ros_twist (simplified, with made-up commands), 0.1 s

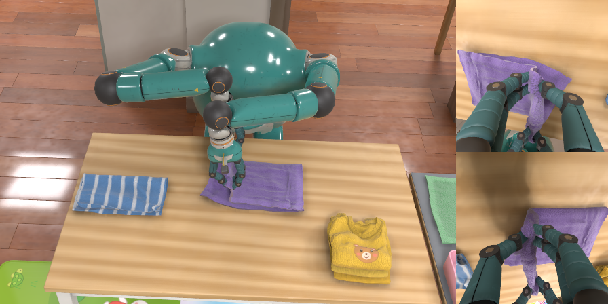R 415 -44 862, 3 15 -99, 0 99 15, 2, tips 0 -14 146, 12 6 147, -12 5 147. L 554 -40 863, 0 16 -99, 0 -99 -16, 2, tips 0 13 146, 12 -6 147, -12 -6 147. Base. Camera 1650 -30 1993, -73 -1 -68, -4 100 2

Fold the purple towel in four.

right_twist: {linear: {x: 0.007, y: 0.071, z: 0.060}, angular: {x: -0.22, y: -0.05, z: 0.00}}
right_gripper: {position: 0.000}
right_thumb: {thumb_x: 0.000, thumb_y: 0.000, thumb_z: 0.000}
right_index: {index_x: 0.000, index_y: 0.000, index_z: 0.000}
right_middle: {middle_x: 0.000, middle_y: 0.000, middle_z: 0.000}
left_twist: {linear: {x: 0.002, y: 0.070, z: 0.060}, angular: {x: -0.19, y: 0.01, z: 0.00}}
left_gripper: {position: 0.000}
left_thumb: {thumb_x: 0.000, thumb_y: 0.000, thumb_z: 0.000}
left_index: {index_x: 0.000, index_y: 0.000, index_z: 0.000}
left_middle: {middle_x: 0.000, middle_y: 0.000, middle_z: 0.000}
cmd_vel: {linear: {x: 0.000, y: 0.000}, angular: {z: 0.00}}
